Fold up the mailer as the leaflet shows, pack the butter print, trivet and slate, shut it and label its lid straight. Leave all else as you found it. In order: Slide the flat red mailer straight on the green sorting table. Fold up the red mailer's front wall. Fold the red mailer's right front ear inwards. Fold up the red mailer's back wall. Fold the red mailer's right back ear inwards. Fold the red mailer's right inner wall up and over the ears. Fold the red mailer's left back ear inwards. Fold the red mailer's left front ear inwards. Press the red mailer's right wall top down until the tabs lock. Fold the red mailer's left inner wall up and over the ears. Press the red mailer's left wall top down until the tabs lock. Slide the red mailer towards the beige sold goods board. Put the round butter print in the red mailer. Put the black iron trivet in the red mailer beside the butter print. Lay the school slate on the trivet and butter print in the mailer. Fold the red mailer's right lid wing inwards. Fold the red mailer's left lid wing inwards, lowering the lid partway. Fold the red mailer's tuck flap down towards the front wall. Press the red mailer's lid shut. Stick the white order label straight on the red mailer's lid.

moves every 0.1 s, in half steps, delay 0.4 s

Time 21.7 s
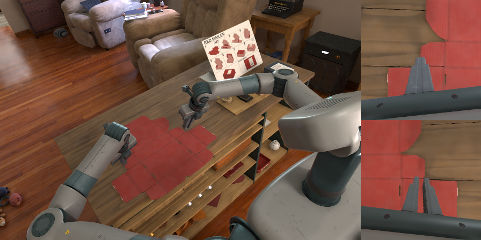C542 R489703462467592521585520549010e596645457 L421704416481594527563491577000e407647317

R514490386445544534500 L562502513495440458500
R514488386444544536507 L564500514496440456500
R515486388444542536500 L564500514496440456500e508522510
R515486388444542536506 L563500516497440457500e506522505
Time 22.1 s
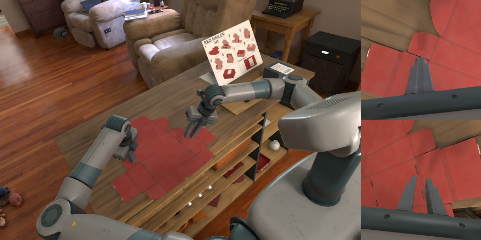C542 R492702444452588504587547516022e607654457 L430704418495598520531482593000e410649323

R514490388445542534500 L562498517497442459500e507526503
R510500390448542533507 L562498517497442459500
R499534401457534527500 L561500517495440458500
R487566417471522520500 L559502516495442458500
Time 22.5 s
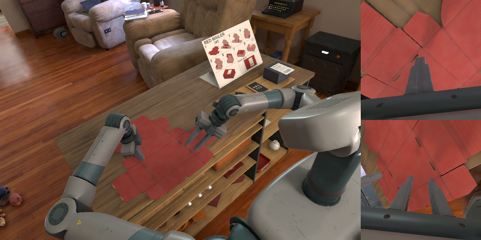C542 R494700426435576493575562479036e617666453 L440705420512597519494482598000e412653326

R485564445484512510500 L547522513496454465500
R490540469 L533542509498468475500
L518560504499482487500
L508562501
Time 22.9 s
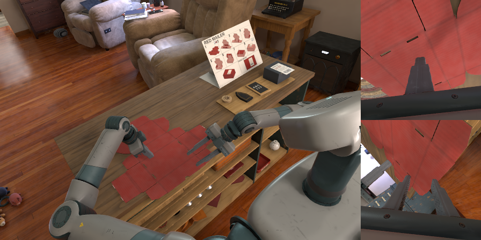C542 R495702407420559490553563443049e624689443 L451705424529593524455491589000e413659326

L504546500
hold
hold
hold
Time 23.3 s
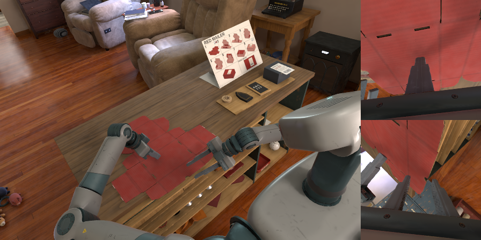C542 R493709402418556490549562438049e624695439 L456710425537589528439500579000e414664324

hold
hold
hold
hold
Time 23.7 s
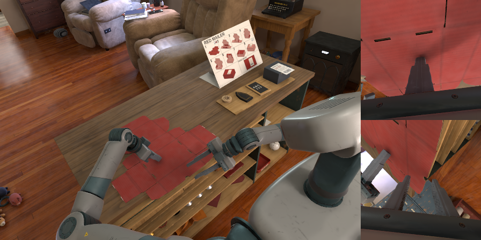C542 R493709402418556490549562439049e624695439 L457713425537588530438499578000e414667323

R499500502
R498500504
hold
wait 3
R491516511
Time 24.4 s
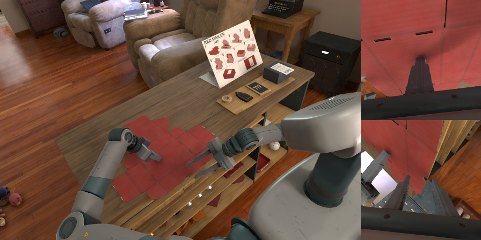C542 R493709402418556490549562439049e624695439 L457713425537588530438500578000e414667323

R483532523
R475538530
R474526534e490492507
R476496529e484480517
R480466524e480470524
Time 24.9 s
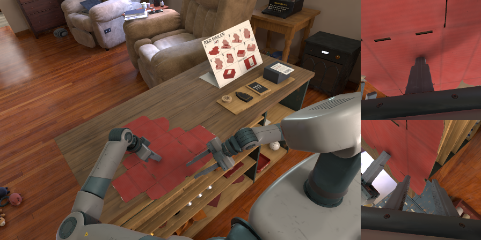C542 R492711404418556490549562439049e624695438 L457713425537588530438500578000e414667323

R483444523e477464527
R480436524500500500500e472462527
R477438527494500495500
R475446530483500488500
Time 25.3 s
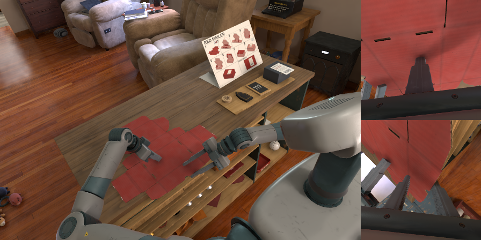C542 R489713408418556490550561439050e623693440 L457713426537588530438499578000e414667323

R472460533474502480500
R472470533468502474500
R471480535462502472500
R473486536460500471500
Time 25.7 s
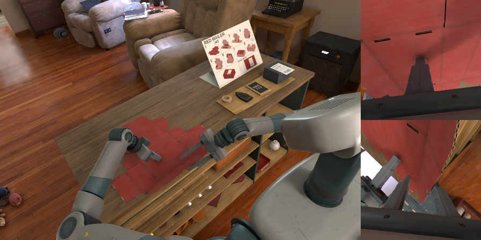C542 R486704412420558487552558437049e618686445 L456713426537588530438499578000e414667323

R470490537460500473500
R468494541460500473500
R466498546459498475500
R462504551461498476500
